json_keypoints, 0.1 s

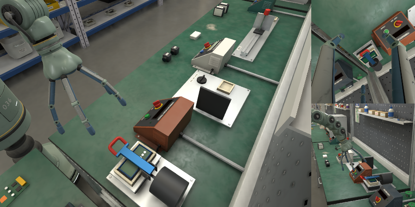R 571 -265 234, 28 -27 -92, 65 -65 38, 182, tips 0 -100 192, 95 -31 191, 59 81 192, -59 82 191, -96 -31 191. Camera 708 -641 655, 10 66 -74, 99 -16 -1
{"arm": {"points": [537.7, -233.4, 344.7, 504.8, -199.2, 195.1, 636.7, -331.6, 272.7], "thumb": [0.0, -99.6, 191.9], "index": [95.4, -31.0, 191.4], "middle": [59.1, 81.3, 191.5], "ring": [-59.2, 81.5, 191.4], "little": [-95.6, -31.1, 191.4]}}

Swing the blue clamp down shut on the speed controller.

{"arm": {"points": [534.6, -229.0, 367.0, 500.5, -194.3, 217.8, 632.9, -327.0, 293.8], "thumb": [0.0, -99.8, 191.1], "index": [94.8, -30.6, 191.6], "middle": [58.4, 81.4, 191.9], "ring": [-59.1, 81.6, 191.9], "little": [-95.3, -31.4, 191.5]}}
